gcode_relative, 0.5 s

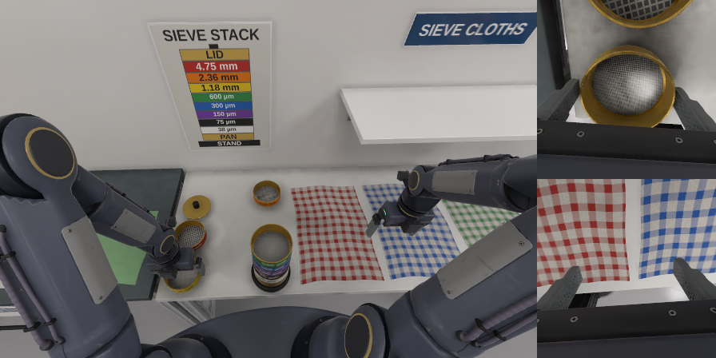R 329 -390 133, 0 0 -100, -8 -100 0, 110. L 320 217 31, 0 0 -100, -8 -100 0, 110. Base. Head -6 50. Camera 49 -9 751, 64 -7 -77, -11 -99 0

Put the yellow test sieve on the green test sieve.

T2 G91 G1 X-0.5 Y-0.5 Z-2.6 A0.0 B0.0 C0.0 S96.0
